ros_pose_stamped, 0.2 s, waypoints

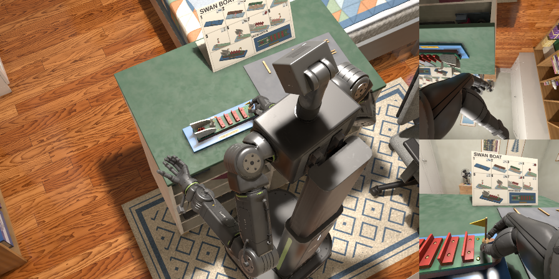R 391 -120 63, 41 43 -80, 76 -65 4, 2, tips 14 29 104, 13 50 105, 6 38 53, -9 36 47, -18 35 43. L 337 348 238, 88 38 28, -46 52 72, 81, tips 13 10 103, 18 -89 104, 3 -90 105, -11 -90 102, -24 -88 86. Base. Camera -344 622 1866, 36 -26 -90, -63 -78 -3
right_pose: {position: {x: 0.3905, y: -0.1202, z: 0.0625}, orientation: {x: -0.861, y: -0.402, z: -0.292, w: 0.112}}
right_gripper: {position: 0.0020}
right_thumb: {thumb_x: 0.0136, thumb_y: 0.0294, thumb_z: 0.1042}
right_index: {index_x: 0.0134, index_y: 0.0500, index_z: 0.1051}
right_middle: {middle_x: 0.0057, middle_y: 0.0381, middle_z: 0.0530}
right_ring: {ring_x: -0.0086, ring_y: 0.0363, ring_z: 0.0468}
right_little: {little_x: -0.0184, little_y: 0.0349, little_z: 0.0426}
left_pose: {position: {x: 0.3373, y: 0.3481, z: 0.2379}, orientation: {x: 0.130, y: 0.586, z: 0.470, w: 0.647}}
left_gripper: {position: 0.0806}
left_thumb: {thumb_x: 0.0127, thumb_y: 0.0104, thumb_z: 0.1033}
left_index: {index_x: 0.0177, index_y: -0.0891, index_z: 0.1042}
left_middle: {middle_x: 0.0033, middle_y: -0.0896, middle_z: 0.1052}
left_ring: {ring_x: -0.0105, ring_y: -0.0901, ring_z: 0.1021}
left_little: {little_x: -0.0236, little_y: -0.0879, little_z: 0.0857}
base: {forward: 0.0000, left: 0.0000, turn_left: 0.000}

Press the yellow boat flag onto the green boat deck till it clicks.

right_pose: {position: {x: 0.3906, y: -0.1209, z: 0.0588}, orientation: {x: -0.861, y: -0.402, z: -0.292, w: 0.112}}
right_gripper: {position: 0.0000}
right_thumb: {thumb_x: 0.0147, thumb_y: 0.0405, thumb_z: 0.1003}
right_index: {index_x: 0.0151, index_y: 0.0394, index_z: 0.1012}
right_middle: {middle_x: 0.0057, middle_y: 0.0382, middle_z: 0.0531}
right_ring: {ring_x: -0.0089, ring_y: 0.0357, ring_z: 0.0466}
right_little: {little_x: -0.0181, little_y: 0.0349, little_z: 0.0425}
left_pose: {position: {x: 0.3374, y: 0.3482, z: 0.2378}, orientation: {x: 0.131, y: 0.586, z: 0.470, w: 0.647}}
left_thumb: {thumb_x: 0.0126, thumb_y: 0.0103, thumb_z: 0.1033}
left_index: {index_x: 0.0178, index_y: -0.0890, index_z: 0.1043}
left_middle: {middle_x: 0.0033, middle_y: -0.0895, middle_z: 0.1053}
base: {forward: 0.0000, left: 0.0001, turn_left: 0.000}
